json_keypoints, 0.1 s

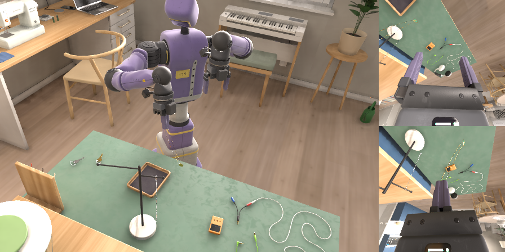R 411 -214 1137, 23 1 -97, -48 87 -11, 0. L 378 -16 1234, 0 0 -100, 0 100 0, 68. Camera 1201 -491 1819, -70 33 -63, 38 92 6
{"right": {"points": [382.8, -214.9, 1254.1, 415.8, -222.5, 1138.5, 406.1, -205.2, 1136.3]}, "left": {"points": [377.7, -16.0, 1354.4, 377.9, 28.1, 1234.4, 378.0, -59.9, 1234.3]}}

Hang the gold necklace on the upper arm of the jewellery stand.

{"right": {"points": [376.2, -254.3, 1253.4, 414.1, -264.3, 1139.5, 406.7, -245.8, 1137.2]}, "left": {"points": [377.9, -16.0, 1354.7, 378.1, 28.1, 1234.8, 378.2, -59.9, 1234.7]}}
